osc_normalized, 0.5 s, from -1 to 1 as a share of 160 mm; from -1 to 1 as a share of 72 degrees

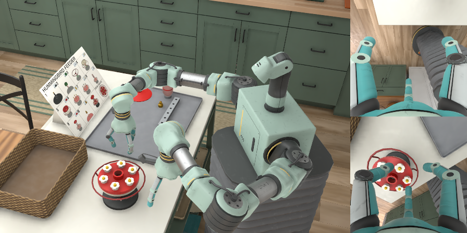R 530 -227 210, 0 0 -100, -97 24 0, 71, tips 0 -44 147, 37 22 147, -38 22 147. L 429 144 324, 0 0 -100, 0 -100 0, 142, tips 0 82 147, 71 -41 147, -71 -41 147. Base. Camera 632 1031 1362, -19 -76 -63, -97 23 1

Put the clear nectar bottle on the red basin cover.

[-0.404, -0.750, 0.029, 0.002, 0.003, 0.048, -0.03, 0.000, 0.000, 0.000, 0.000, 0.000, 0.000, 0.000, 0.000, 0.000, -0.003, -0.008, 0.002, 0.000, 0.000, 0.000, -1.00, 0.000, 0.000, 0.000, 0.000, 0.000, 0.000, 0.000, 0.000, 0.000, 0.000, 0.000, 0.000]
